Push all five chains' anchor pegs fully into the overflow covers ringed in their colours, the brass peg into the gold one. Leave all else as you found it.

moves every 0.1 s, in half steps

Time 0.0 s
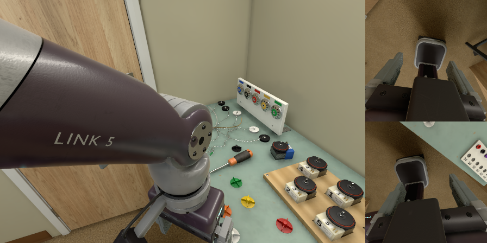C532 R494585286500600500587500450094e456491243 L424588345500600500587500450094e384496300

R499498499 L499498499
R499496499 L499496499
R499488499e500490500 L499490499e500490500
R499480499e500480500 L499480499e500480500
R499470499e501470501 L499470499e501470501
R499462499e500462500 L499462499e500462500
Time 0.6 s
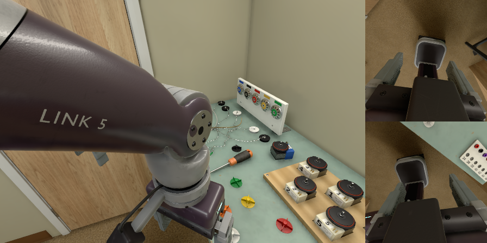C532 R494581286500600500587500450094e456488243 L424584345499600500587500450094e384492300

R499452499e499456499 L499452499e499456499
R497446500e497456497 L499446499e497454497
R497448500e497456497 L499448499e499456499
R499452499e499456499 L499452499e499458499
R499456499e500458500 L499454499e500458500
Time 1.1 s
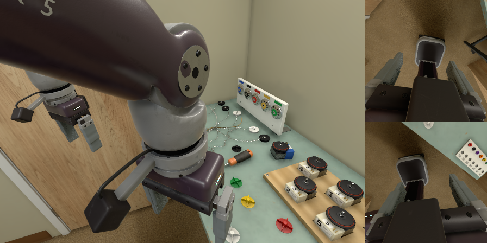C532 R494569286500600500587500450094e455476242 L424572344500600500587500450094e383480299

R499460499e501458501 L499458499e501458501
R499458499e501458501 L499460499e501458501
R499456499e500458500 L499456499e500458500
R499456499e500458500 L499456499e500458500
R499456499e500458500 L499456499e500458500
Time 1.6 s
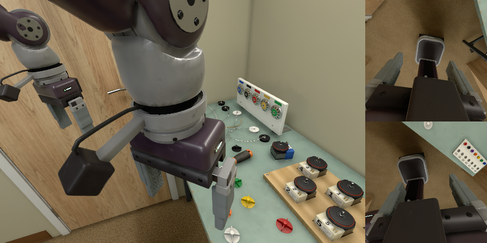C532 R494556286500600500586500450094e455465242 L424559345499600500587500450094e383469299

R499458499e500458500 L499458499e500458500
R499456499e500458500 L497456500e500458500
R499458499e500458500 L497458500e500458500
R499456499e500458500 L499458499e500458500
R499456499e500458500 L499456499e500458500
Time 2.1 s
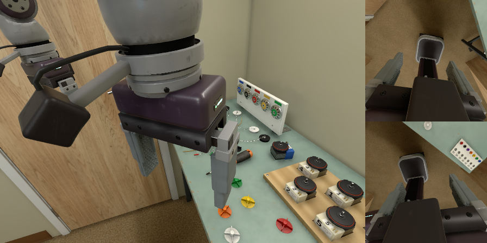C532 R494545286500600500587500450094e455453242 L424548345499600500587500450094e383458299

R499456499e500458500 L499454499e500458500
R499458499e500458500 L499456499e500458500
R497458500e500458500 L499460499e500458500
R497458500e500458500 L499460499e500458500
R499458499e500458500 L499458499e500458500
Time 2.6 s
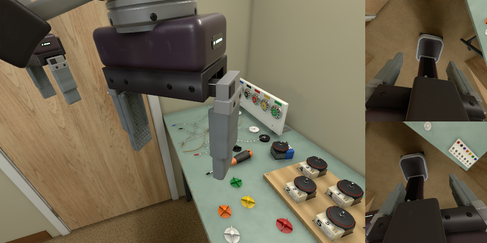C532 R494534287500600500586500450094e455442242 L424537345499600500587500450094e383446299

R499458499e500458500 L499458499e500458500
R499458499e500458500 L499456499e500458500
R499460499e500458500 L499460499e500458500
R499466499e503460503 L499466499e503460503
R499476499e504466504 L499476499e503468503
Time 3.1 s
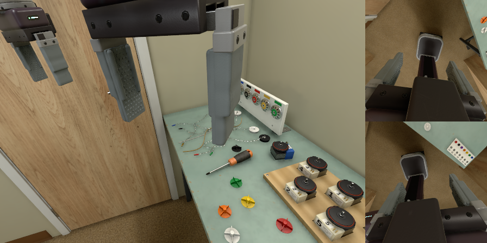C532 R494525286500600500587500450094e456431242 L424528345499600500587500450094e384435300

R499486499e501480501 L499486499e501482501
hold
hold
hold
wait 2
B501501499
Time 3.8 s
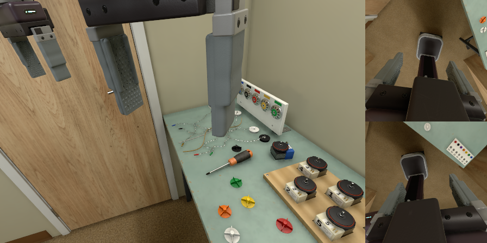C532 R494522286500600500587500450094e456429243 L424525345499600500587500450094e384433300

B506503494
B513507486
B521512479
B528516472
B535519465
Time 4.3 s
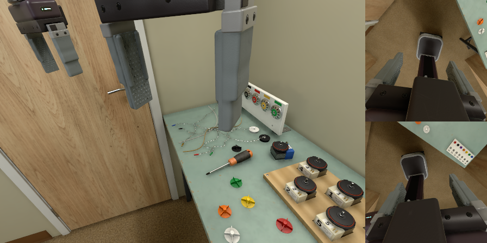C532 R497522289500600500583500445094e456429249 L430525351500600500584501445094e387433310

B541522458
B547524452
B552526447
B556529443
B560531440
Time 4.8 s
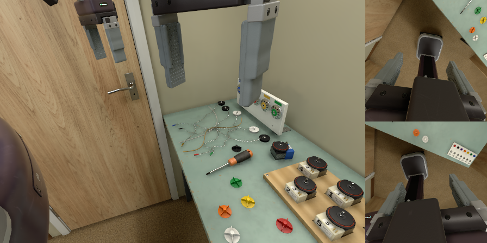C532 R506522300500600500572500431094e458429267 L451525373500600500572500431094e402433340

B563532437
B564532436
B564532436
B563532436
B562531437
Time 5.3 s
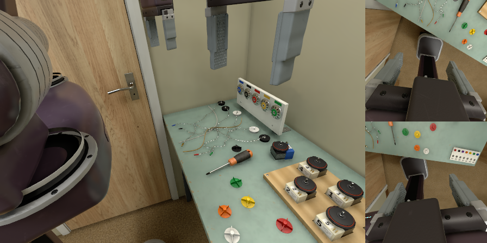C532 R519522311500600500556499417094e466429291 L481525394499600500556500417094e429433375

B560530440
B557529443
B553527447
B548525452
B542522457
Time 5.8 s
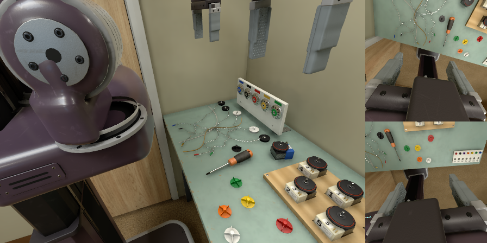C532 R534522319500600499537499407094e477429309 L515525408499600500537500407094e458433399

B535519463
B529516470
B522512477
B515508485
B507504493
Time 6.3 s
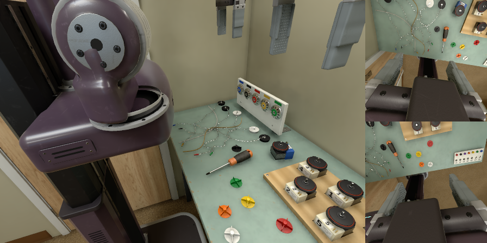C532 R543522321500600499526499403094e484429317 L534525412499600500526500403094e474433408

hold
hold
hold
hold
hold
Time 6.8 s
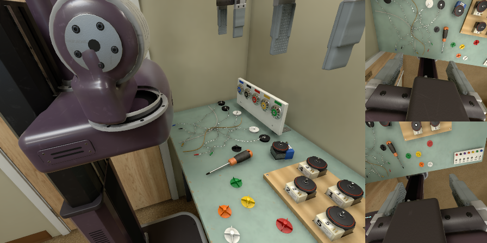C532 R542522320500600500525500403094e485429317 L534525411500600500525500403094e475433409

R509514510502490496500 L497518500500512500500
R516530518503478492500 L492538494499526499492
R524544527505466488500 L487564488499542499500
R529554533505460485500 L485586486500556500491
R533562537508456485500 L483604483500568500500
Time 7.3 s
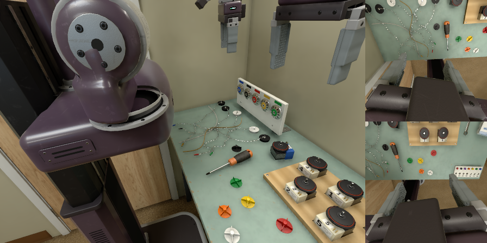C532 R548531326507600503546500411094e491431318 L533538409499600500497500400080e480436408

R536562540511456485500e558518508 L483612483500574500493
R534562542512454484500e559522506 L480614483500576497500
R533562540512454484500e563528508 L480614483500576497494
R529560539514456485500 L478616482500576497500
R529560539515456487500 L480616480499576499493
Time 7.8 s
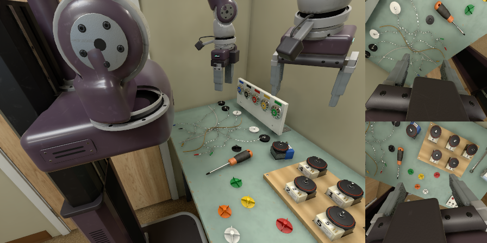C532 R558548337514597519578500437094e508438321 L528569405499600500433500425067e496450406

R530560540516456488500 L480614480499576499500
R532560542518454490500 L478616482500576497494
R529560541517454493500 L480616483500576497500
R526560541517456493500 L480614483500576497495
R526558541519456494500 L478612482500580497500
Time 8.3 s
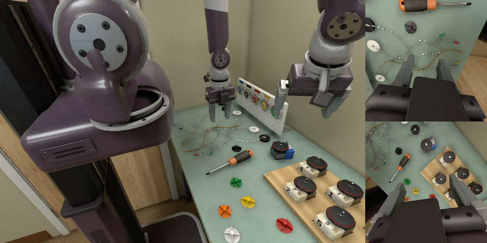C532 R565563347510593536596501471094e523454322 L524597400499600500402499479049e512474401

R527558540520456496500 L476608479499584499500e544602474
R527558540520456496500 L477594477499584499500
R525558540519458497500 L480576480500580497500
R518546532516464500500 L482550486500562497500
R511534522511474501500 L486532491499542499500
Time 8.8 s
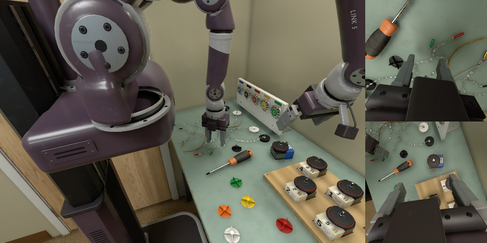C532 R573580358492585552599501513094e538475324 L518623395499600500416499554049e518496395

R505516512507486499500 L493514495499522499500
hold
L499498501
hold
hold
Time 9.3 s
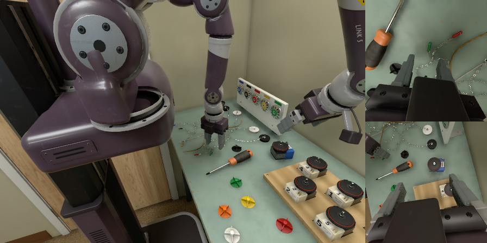C532 R574582359489583554598500519094e540479324 L517625394500600500421500562049e518498394

R499500501
L488504489500500500465
L471512467
L461522457
L464530462500502497500
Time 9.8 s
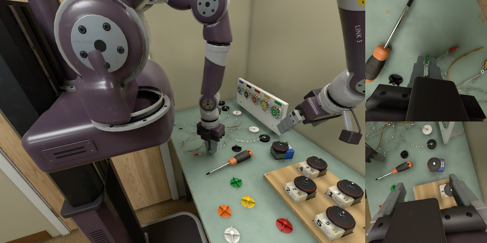C532 R574583359489583554598500519094e540479324 L512629388500600500421500562014e516500388

L476528476
L489518491
L501508504499500501500
L509502516
L513498521
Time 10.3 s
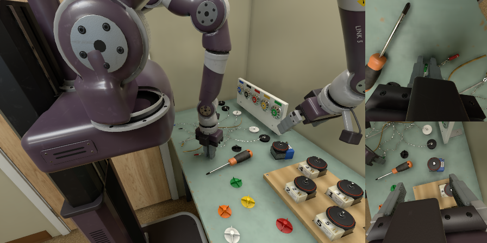C532 R574583359489583554598500519094e540479324 L511632387500600500422500563014e516505385

L514498522
L516498521
L516498521
L513498518
L509498513
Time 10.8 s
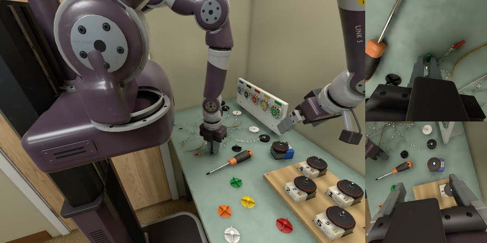C532 R574583359489583554598500519094e540479324 L516632392500600500422500563014e518505392

hold
L501500501
hold
hold
L497498500500500500486
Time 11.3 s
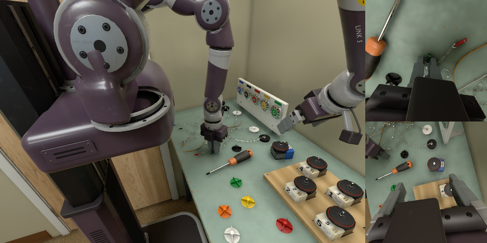C532 R574583359489583554598500519094e540479324 L516632393500600500422500563014e518505393

hold
hold
hold
hold
hold
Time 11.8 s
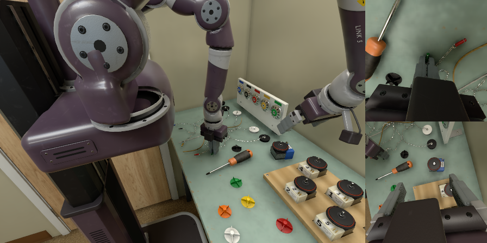C532 R574583359489583554598500519094e540479324 L516632393500600500422500563007e518505392

hold
hold
L497498503
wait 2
L497498500
hold
L497494500
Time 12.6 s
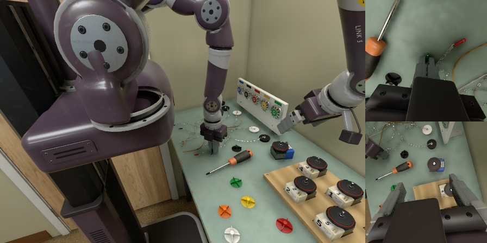C532 R574583359489583554598500519094e540479324 L516632393500600500422500563007e518505393

L497474500499496499500
L500452503499490499500
L510428505500472500500
L521416508501452501500
L538432512501430501500
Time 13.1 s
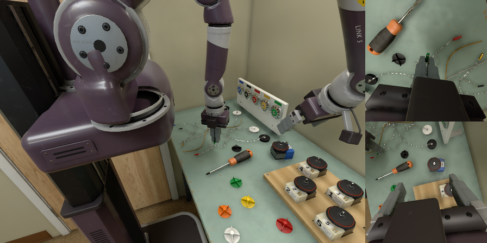C532 R574583359489583554598500519094e540479324 L518618393501600500411501546007e516491394

L550456517500414500500
R499498501 L558470520499406501500
L560476519499404501500e517484522
L557478519500404500500e513490521
L557478519501406499500e509492519
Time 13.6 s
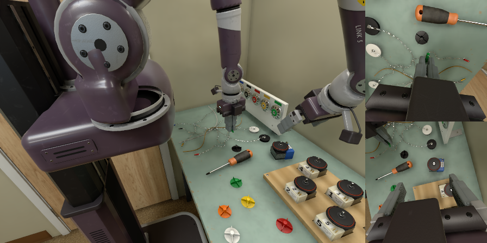C532 R574583359489583554598500519094e540479324 L535609399500600500411500455007e519484400

L557478519499406499500e509496519
L558478520499404499500e507498520
L558478520500404500500e507500517
L558478520500406500500
L564478521499408499500
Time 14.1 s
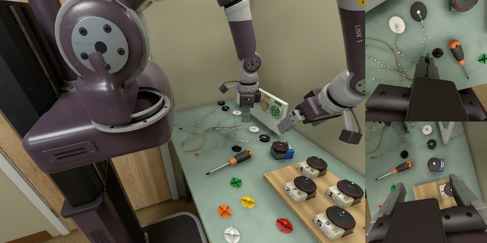C532 R574583359489583554598500519094e540479324 L550604404500600500469500405007e521483405

L570482521499414499500
L572492521500432500500
L572498521500454500500
L563502519499472499500
L547504514500484497500
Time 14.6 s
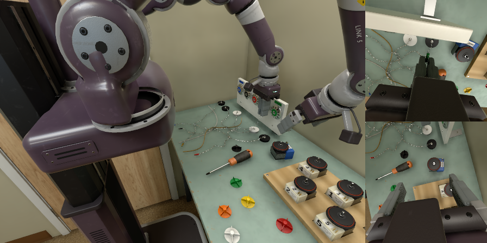C532 R574583359489583554598500519094e540479324 L570603410500600500525500403007e525491409

L525502507
hold
hold
L497498500
hold
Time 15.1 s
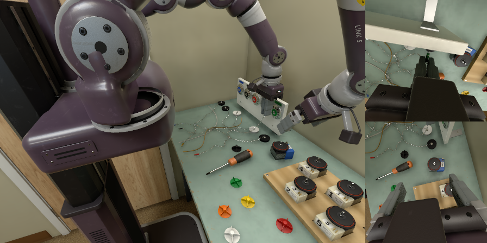C532 R574583359489583554598500519094e540479324 L572603410501600500526500403007e525493409

L499500501500498500500
hold
L497498500
hold
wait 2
L506500500499496499500
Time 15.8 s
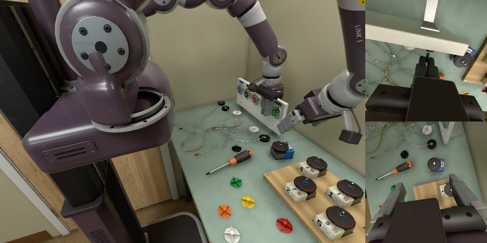C532 R574583359489583554598500519094e540479324 L572604410501600500527500404007e526493409

L513504499500494497500
L513502502500496497500
L508500503500498497500
L505498503
L504498502
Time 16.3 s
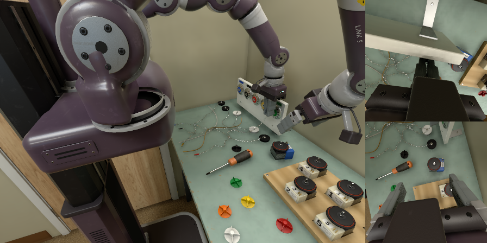C532 R574583359489583554598500519094e540479324 L575604410502600500530500405007e526496409

L504498502
L504498502
L504498502
L504498502
hold
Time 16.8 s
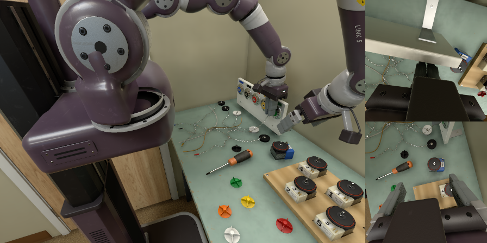C532 R574583359489583554598500519094e540479324 L577604411502600500530500405007e526497410

hold
L501498501
hold
hold
L503496503
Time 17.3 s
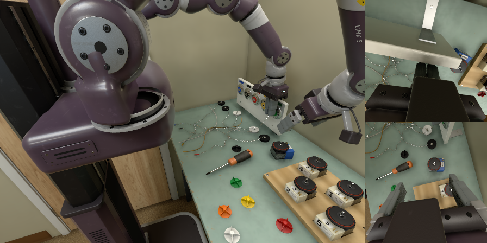C532 R574583359489583554598500519094e540479324 L577604411502600500530500405007e526497410

L505496503
hold
L505496503
hold
hold
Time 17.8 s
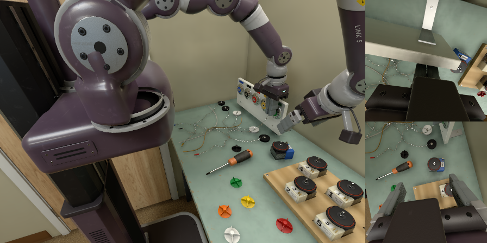C532 R574583359489583554598500519094e540479324 L577604411501600500530500405007e527498410

L504498502500500497512
hold
hold
L499498501
L496498501
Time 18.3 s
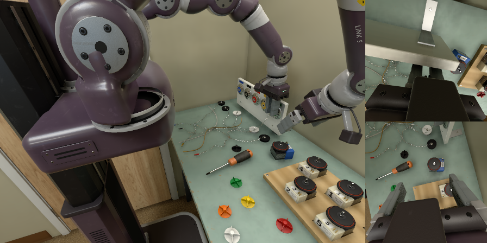C532 R574583359489583554598500519094e540479324 L578604411502600500530499405019e527498410

L490500498500502503500
L483502496500506506500
L487502498
L492500500
hold
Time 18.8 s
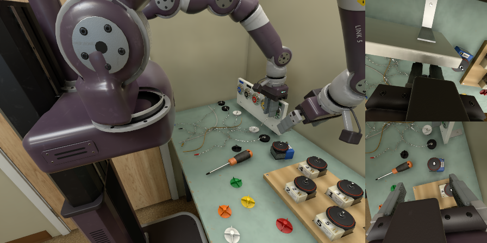C532 R574583359489583554598500519094e540479324 L576605410500600500527500404019e527498410

L497498500500500500481
hold
hold
hold
L499498501499500501500
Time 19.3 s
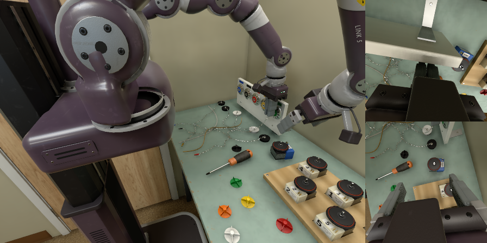C532 R574583359489583554598500519094e540479324 L576605410500600500527500404007e527498410

L497496500497500505500
L499496501
L503496503500500503500
L508496503
L512496505
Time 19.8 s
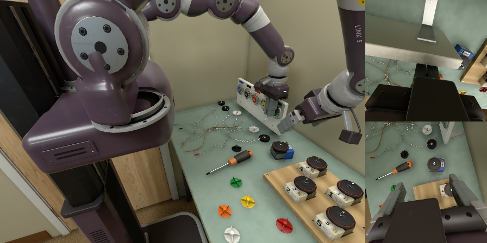C532 R574582359489583554598500519094e540479324 L576605410495600499527500404007e527500410

L515496505
L518496505
L518496505
hold
L505496503
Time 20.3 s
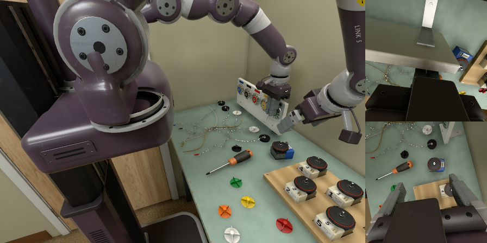C532 R574583359489583554598500519094e540479324 L578605411495600498527500404007e528503410

L499496501
L497496500
hold
hold
hold
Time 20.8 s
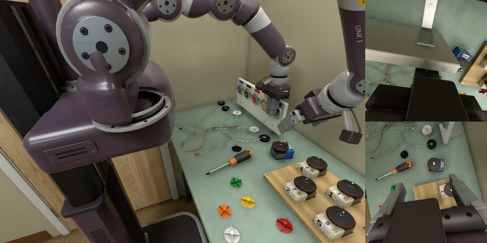C532 R574583359489583554598500519094e540479324 L578605411496600499527500404007e527501410

L497496500499500499514
hold
hold
hold
L489498499501500499500
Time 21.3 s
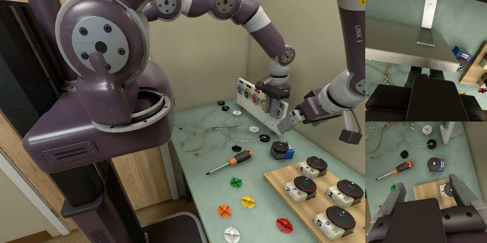C532 R574583359489583554598500519094e540479324 L578604411497600498527499404021e527500410

L473498494502502496500
L462498491502502496500
L461498492502502496500
L469498493502500496500
hold
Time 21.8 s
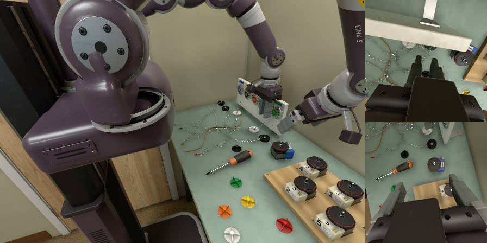C532 R574583359489583554598500519094e540479324 L570604409501600500526500404021e525493409

L494498500500500500500
hold
L499498501500500500479
hold
hold
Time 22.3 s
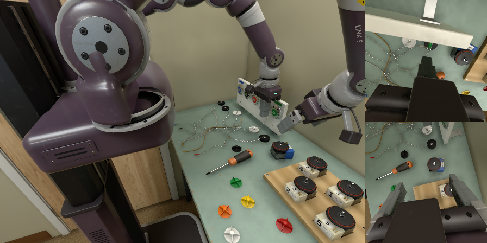C532 R574583359489583554598500519094e540479324 L570604409501600500526500404000e525492409

hold
L497498500
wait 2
L504502502
L511506503499500501500
L512504505
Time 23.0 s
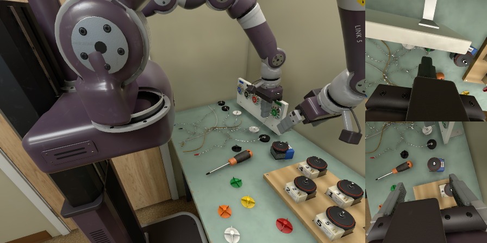C532 R574583359489583554598500519094e540479324 L572605409500600499526500404000e526494409

L512500505
L511498503
L508498503
L511498503
L515498505
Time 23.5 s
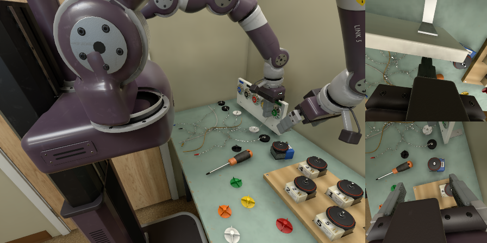C532 R574582359489583554598500519094e540479324 L573606410499600499526500404000e526497409

L518496505
L519496507
L519496507
hold
L507496502
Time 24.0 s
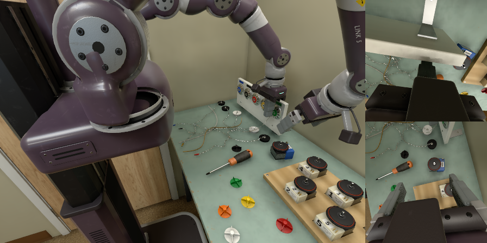C532 R574583359489583554598500519094e540479324 L574606410498600499526500404000e527499410

L503496500
L501498501
hold
hold
hold
hold
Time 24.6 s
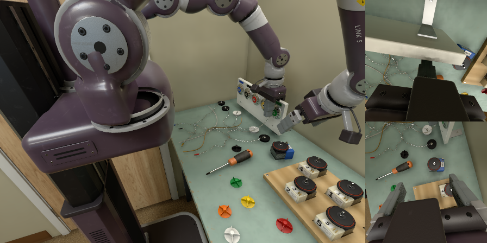C532 R574583359489583554598500519094e540479324 L574606410499600499526500404000e526498410

hold
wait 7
L480494496501500499513
L455488489501502499534
L426488480500510500500
L409488476500526500504
